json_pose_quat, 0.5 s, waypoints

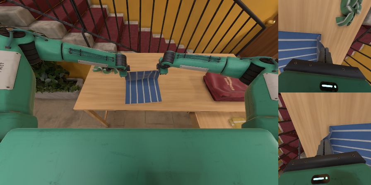R 675 -165 1001, 49 2 -87, -87 -5 -49, 3. L 651 111 1001, 48 2 -87, 87 5 49, 2. Base. Head 0 57. Camera 126 0 1531, 54 0 -84, 0 -100 0
{"right": {"position": [0.675, -0.165, 1.001], "rotation": [0.181, -0.704, 0.664, -0.174], "gripper": 0.003}, "left": {"position": [0.651, 0.111, 1.001], "rotation": [0.174, 0.665, 0.703, 0.180], "gripper": 0.002}, "base": [0.000, 0.000, 0.000], "head": [0.002, 1.001]}

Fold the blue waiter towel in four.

{"right": {"position": [0.606, -0.173, 0.966], "rotation": [0.217, -0.699, 0.648, -0.211]}, "left": {"position": [0.578, 0.109, 0.968], "rotation": [0.208, 0.649, 0.697, 0.220]}, "head": [0.002, 0.999]}
